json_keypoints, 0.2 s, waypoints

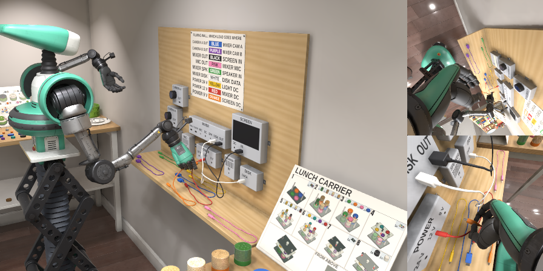R 510 -283 110, 54 28 -79, -5 -93 -37, 0, tips 19 35 106, 19 56 108, 7 45 62, -11 43 55, -22 42 50. L 406 253 408, 35 -91 -21, -10 -25 96, 20, tips 15 -29 124, 21 -64 125, 4 -65 125, -12 -65 122, -28 -67 109. Base. Camera -347 -1742 737, 51 82 -28, 85 -53 1
{"right": {"points": [444.8, -317.2, 205.4, 510.5, -274.1, 114.2, 509.4, -292.8, 106.8], "thumb": [18.9, 35.4, 105.9], "index": [18.6, 55.7, 108.1], "middle": [6.8, 45.2, 62.4], "ring": [-10.5, 43.5, 55.3], "little": [-22.2, 41.9, 50.2]}, "left": {"points": [363.4, 362.9, 432.6, 404.0, 248.3, 427.2, 407.9, 258.5, 388.7], "thumb": [14.5, -29.2, 124.0], "index": [21.0, -63.9, 124.9], "middle": [4.1, -64.5, 125.1], "ring": [-12.5, -64.6, 121.7], "little": [-27.7, -67.4, 109.2]}, "base": [0.0, 0.0, 0.000]}

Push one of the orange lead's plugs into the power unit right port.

{"right": {"points": [470.2, -323.4, 198.8, 538.8, -283.4, 108.2, 536.3, -302.2, 100.3], "thumb": [20.0, 45.7, 100.1], "index": [20.5, 45.8, 102.2], "middle": [6.8, 45.2, 62.1], "ring": [-10.3, 43.3, 55.5], "little": [-21.8, 41.8, 50.1]}, "left": {"points": [363.8, 363.0, 432.4, 404.3, 248.4, 427.1, 408.2, 258.6, 388.3], "thumb": [14.6, -29.0, 124.0], "index": [21.0, -64.0, 124.9], "middle": [4.1, -64.6, 125.1], "little": [-27.6, -67.2, 109.2]}, "base": [0.0, 0.2, 0.000]}
